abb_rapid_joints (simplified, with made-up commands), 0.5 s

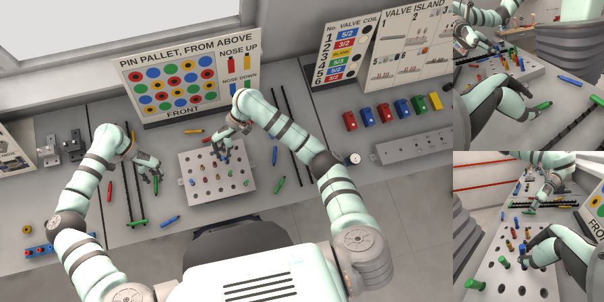R joints 45 21 -36 76 125 -114 27, 385 -30 84, -72 2 -69, 25 94 -23, 2, tips 13 28 105, 13 49 106, 6 37 57. L joints 49 44 -58 69 151 -113 -24, 375 208 36, -60 9 -80, 14 99 1, 13, tips 13 -21 104, 13 -58 106, 5 -36 62. Torso joints 326. Base. Camera 145 22 1088, 25 -6 -97, -24 -97 0
T_ROB_R: MoveAbsJ [45.3,20.6,-35.7,75.6,124.8,-114.0,26.9], v10, fine, tool0;
T_ROB_R: g_MoveTo 2.4;
T_ROB_R: Set_thumb [12.5,27.9,104.9];
T_ROB_R: Set_index [13.5,49.1,106.0];
T_ROB_R: Set_middle [5.7,36.7,56.7];
T_ROB_L: MoveAbsJ [49.0,44.5,-57.9,68.6,150.8,-112.6,-24.1], v10, fine, tool0;
T_ROB_L: g_MoveTo 13.4;
T_ROB_L: Set_thumb [12.8,-21.1,104.2];
T_ROB_L: Set_index [13.3,-57.8,105.6];
T_ROB_L: Set_middle [5.2,-36.3,62.1];
Set_torso [325.9];
Set_base [0.0,0.0,0.0];

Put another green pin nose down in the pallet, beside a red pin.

T_ROB_R: MoveAbsJ [42.8,20.2,-34.0,74.7,123.6,-112.5,22.4], v30, fine, tool0;
T_ROB_R: g_MoveTo 0.1;
T_ROB_R: Set_thumb [13.4,33.1,103.7];
T_ROB_R: Set_index [14.3,43.7,104.5];
T_ROB_R: Set_middle [5.7,36.7,56.3];
T_ROB_L: MoveAbsJ [48.0,41.7,-58.2,64.8,147.3,-111.7,-26.8], v50, fine, tool0;
T_ROB_L: g_MoveTo 7.0;
T_ROB_L: Set_thumb [12.8,-25.1,104.2];
T_ROB_L: Set_index [13.3,-52.8,105.5];
T_ROB_L: Set_middle [4.9,-37.0,61.6];
Set_base [0.1,0.0,0.0];
